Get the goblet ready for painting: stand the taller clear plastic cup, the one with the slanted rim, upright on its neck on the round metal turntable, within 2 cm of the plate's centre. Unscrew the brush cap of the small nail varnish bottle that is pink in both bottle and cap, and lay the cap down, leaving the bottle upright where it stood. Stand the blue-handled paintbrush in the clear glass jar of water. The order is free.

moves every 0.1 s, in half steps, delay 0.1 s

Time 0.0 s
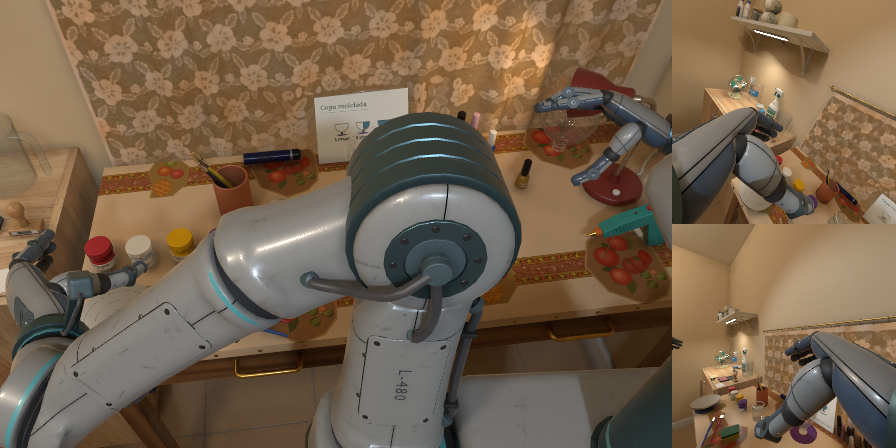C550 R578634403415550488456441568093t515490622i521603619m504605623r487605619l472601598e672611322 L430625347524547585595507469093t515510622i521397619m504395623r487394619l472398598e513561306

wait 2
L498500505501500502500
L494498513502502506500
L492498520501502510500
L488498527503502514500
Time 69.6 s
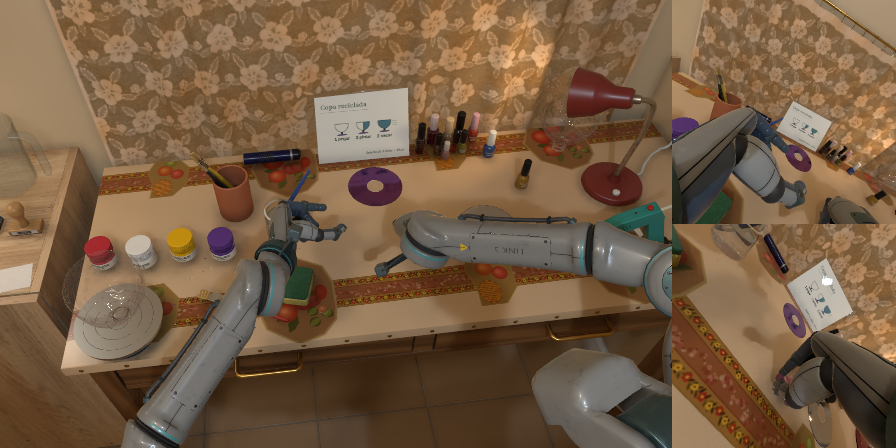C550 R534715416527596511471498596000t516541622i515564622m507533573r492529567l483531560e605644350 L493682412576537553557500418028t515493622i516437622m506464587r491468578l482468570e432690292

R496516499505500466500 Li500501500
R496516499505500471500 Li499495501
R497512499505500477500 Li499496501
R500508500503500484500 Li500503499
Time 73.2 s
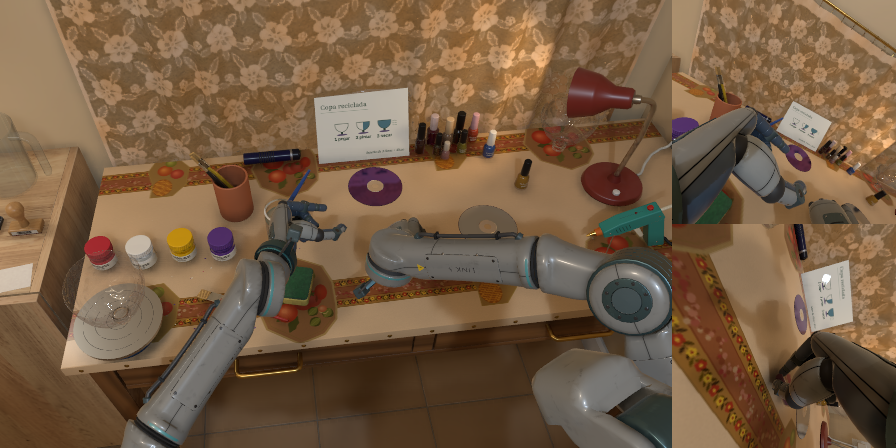C550 R534719415553584515471501596000t516541622i515564622m507533574r492529567l483531560e588644347 L493682412576537553557500418027t515493622i516439622m506464587r491468578l482468570e432690292

Li499496501
hold
Li501503499
Li501504499
R500502500 Li500501500
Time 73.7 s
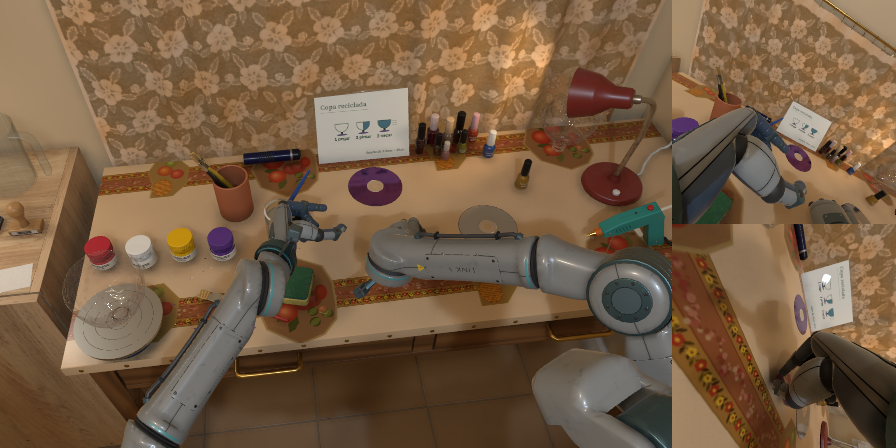C550 R534719415553584515471501596000t516541622i515564622m507533574r492529567l483531560e588644347 L493682412576537553557500418026t515493622i516439622m506464587r491468578l482468570e432690292

R500506500 Li499495501
R500510500 Li499496501
R500510500 Li500503499
R500500500t502508497i501494499
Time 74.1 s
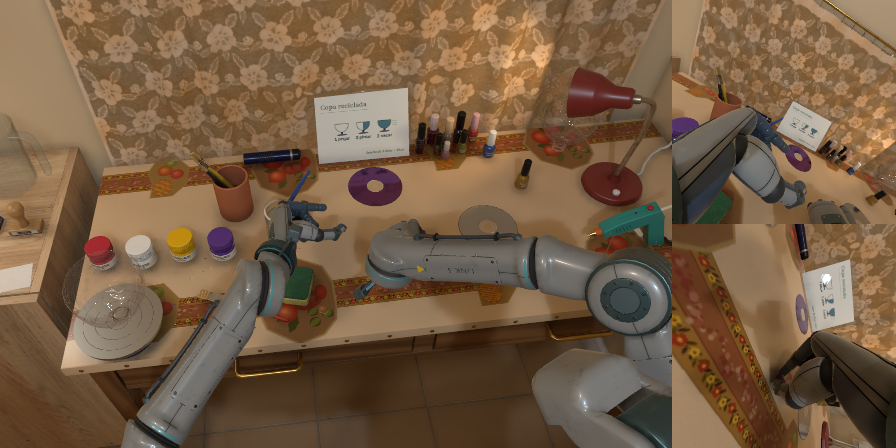C550 R534720415553584515471501596000t515541622i515564622m507533574r492529567l483531560e588645347 L493682412576537553557500418028t515493622i516437622m506464587r491468578l482468570e432690292

Ri501493499m500500501 Li500501500
Rm500500499r499500498l501500500 Li499495501
Li499496501
Li501503499
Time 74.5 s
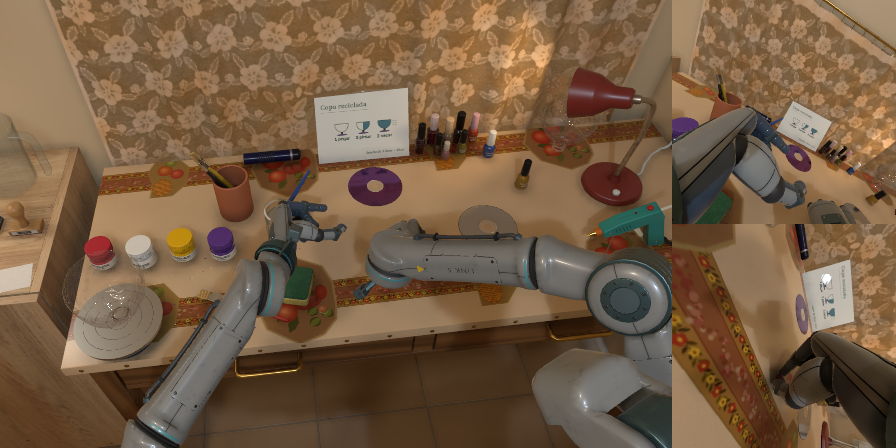C550 R534720416553584515471501596000t516541622i516564622m507533573r492529567l483531560e588645347 L493682412576537553557500418028t515493622i516437622m506464587r491468578l482468570e432690292

Li501504499
Rt501507498i500495499r500500498 Li500501500
Rm500500501r500500499l501500501 Li499495501
Li499496501
